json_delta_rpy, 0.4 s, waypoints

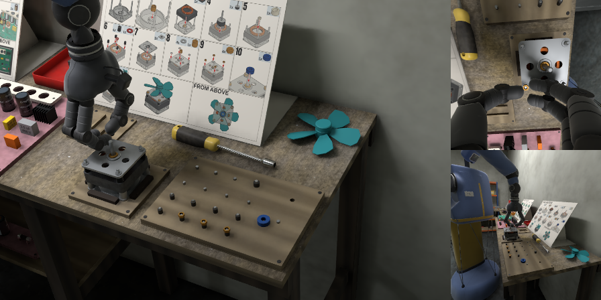R 595 61 65, 0 -1 -100, -65 -76 1, 7, tips 0 -15 158, 15 14 160, -15 14 160. Camera 787 -917 766, 2 79 -62, 99 -9 -7

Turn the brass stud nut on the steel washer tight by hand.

{"arm": {"position": {"x": -0.8, "y": -1.0, "z": 0.4}, "rotation": {"roll": 0.1, "pitch": 0.0, "yaw": 6.3}, "grip": 0.00, "thumb": {"thumb_x": 0.0, "thumb_y": 1.1, "thumb_z": -0.4}, "index": {"index_x": 0.0, "index_y": -5.5, "index_z": -0.5}, "middle": {"middle_x": 0.0, "middle_y": -5.5, "middle_z": -0.5}}}
